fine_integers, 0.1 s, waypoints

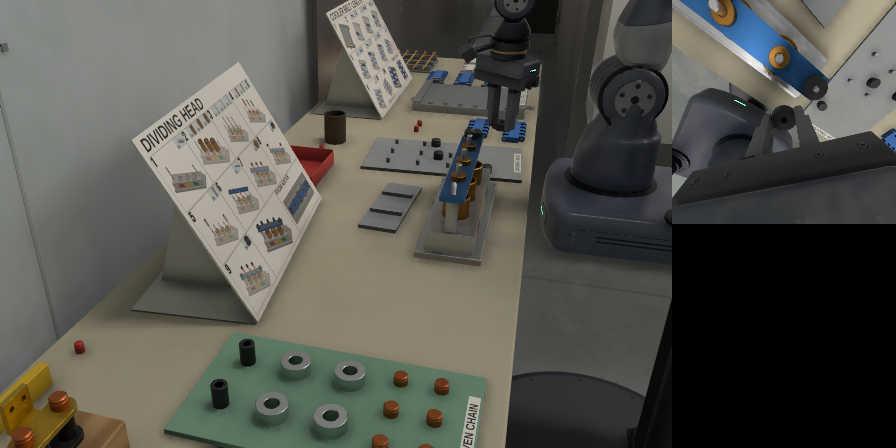R 269 23 155, -1 -1 -100, 81 -59 0, 30. Base. Camera 229 1251 551, 25 -85 -46, -96 -28 -1
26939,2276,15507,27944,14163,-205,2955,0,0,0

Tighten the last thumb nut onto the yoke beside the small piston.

28528,11078,17507,24174,19952,-70,1966,13,-74,0
